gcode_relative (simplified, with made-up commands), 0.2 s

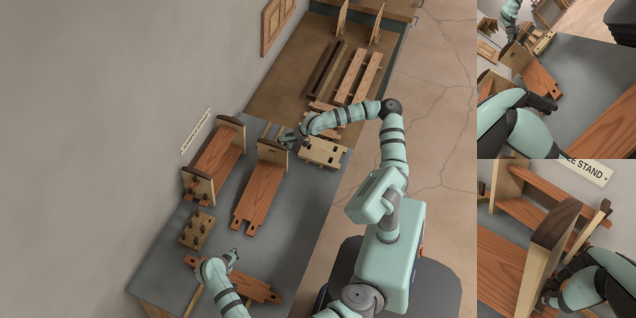R 551 -315 931, 0 31 -95, 100 1 1, 0, tips 13 31 105, 13 49 106, 5 38 54. L 525 237 956, 0 0 -100, 0 100 0, 81, tips 13 10 103, 18 -85 105, 3 -90 105. Base. Camera 217 750 2363, 27 -54 -80, -91 -42 -3

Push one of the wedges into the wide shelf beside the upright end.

T1 G91 G1 X-0.6 Y-0.7 Z-5.2 A0.0 B0.0 C0.0 S0.5
